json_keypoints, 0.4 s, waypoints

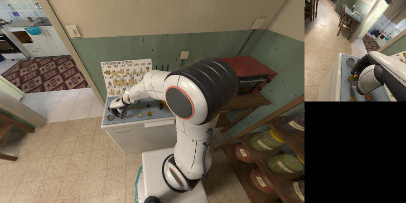R 463 323 50, 0 0 -100, 49 87 0, 20, tips 21 45 177, 33 88 178, 9 86 178, -14 57 94, -30 55 85. Base. Head -8 50. Camera 17 147 708, 64 -9 -77, -14 -99 0
{"arm": {"points": [462.2, 322.8, 169.5, 452.7, 305.0, 49.5, 472.4, 340.0, 49.5], "thumb": [21.4, 45.1, 176.5], "index": [33.4, 87.7, 177.8], "middle": [8.8, 85.6, 177.8], "ring": [-14.0, 57.0, 94.2], "little": [-30.3, 55.4, 84.9]}, "base": [0.0, 0.0, 0.000], "head": [-0.141, 0.872]}

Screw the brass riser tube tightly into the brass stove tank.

{"arm": {"points": [461.7, 322.9, 169.5, 454.5, 309.3, 49.5, 469.7, 336.1, 49.5], "thumb": [21.5, 48.4, 176.7], "index": [33.4, 82.5, 177.8], "middle": [8.9, 83.1, 178.0], "ring": [-14.8, 56.9, 93.8], "little": [-30.3, 55.9, 84.9]}, "base": [0.0, 0.1, 0.000]}
